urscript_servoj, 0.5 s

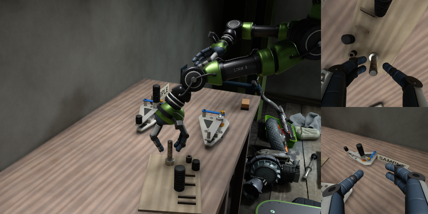R joints 8 -3 90 64 -78 27, 577 -134 212, 75 33 -57, 40 -91 0, 49, tips 0 -34 145, 12 33 146, -12 33 146. L joints 14 15 61 -15 -38 -156, 587 366 76, 0 0 -100, 88 48 0, 36, tips 0 27 145, 12 -26 147, -12 -26 147. Torso joints 829. Base. Camera 396 1188 596, 24 -88 -41, -97 -26 0
servoj([0.1449, -0.0478, 1.5694, 1.1166, -1.3576, 0.4700]) # right
rq_move(155) # right
set_thumb([0.000, -0.034, 0.145]) # right
set_index([0.012, 0.033, 0.146]) # right
set_middle([-0.012, 0.033, 0.146]) # right
servoj([0.2449, 0.2629, 1.0648, -0.2700, -0.6639, -2.7287]) # left
rq_move(182) # left
set_thumb([0.000, 0.027, 0.145]) # left
set_index([0.012, -0.026, 0.147]) # left
set_middle([-0.012, -0.026, 0.147]) # left
set_torso([0.829])
set_base([0.000, 0.000, 0.0000])

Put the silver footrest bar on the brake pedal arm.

servoj([0.1451, -0.0483, 1.5704, 1.1165, -1.3581, 0.4705]) # right
rq_move(154) # right
set_index([0.012, 0.033, 0.147]) # right
servoj([0.2443, 0.3427, 0.7920, -0.3659, -0.4780, -2.6150]) # left
set_thumb([0.000, 0.026, 0.145]) # left
set_index([0.012, -0.027, 0.147]) # left
set_middle([-0.012, -0.026, 0.146]) # left
